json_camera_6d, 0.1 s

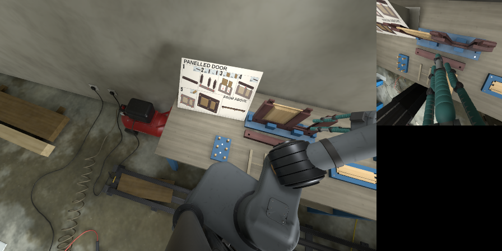R 576 2 729, -36 2 93, 78 -54 31, 30. Base. Camera 1720, 0 -41 -91
{"arm": {"position": [0.576, 0.002, 0.729], "rotation": [-0.506, -0.844, -0.176, 0.784, -0.536, 0.313], "gripper": 0.030}, "base": [0.000, 0.000, 0.000]}

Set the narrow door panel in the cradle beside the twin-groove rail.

{"arm": {"position": [0.570, 0.026, 0.742], "rotation": [-0.237, -0.941, -0.240, 0.887, -0.310, 0.343], "gripper": 0.030}, "base": [0.000, 0.000, 0.000]}
